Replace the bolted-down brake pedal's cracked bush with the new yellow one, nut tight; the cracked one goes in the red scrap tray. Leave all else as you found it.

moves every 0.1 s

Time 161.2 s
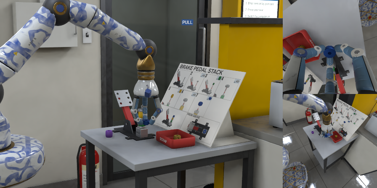C509 R504580608500600500407500538026t500479646i518510646m482510646e434486582

R495469540500461500500t500522488i473485482m526484483e497502509
R495470541500462500500
R495471541500465500500
R496473539501470500500i474484483
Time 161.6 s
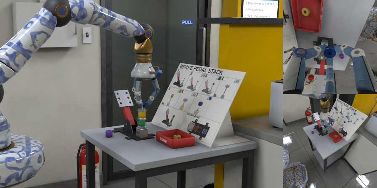C509 R502567626500600499401500483025t500479645i517511645m482510646e433488586

R496480532501478500500
R497487523500486500500
R498494512500493500500t500519491i477485485m524486486
Rt500515494i482488490m519489490
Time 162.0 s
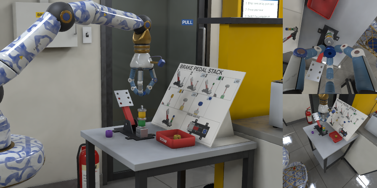C509 R501561636500600499408500460025t500479645i518511646m482510646e434491589

hold
Ri481488489
R500501500t500516493
R501510500
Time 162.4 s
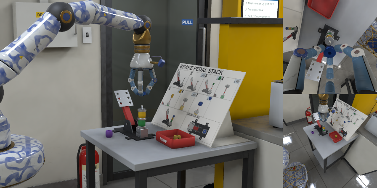C509 R501561636500600500408500460026t500479646i518510646m482510646e434491589

R501519500
R501521500
R500517500
R500512500
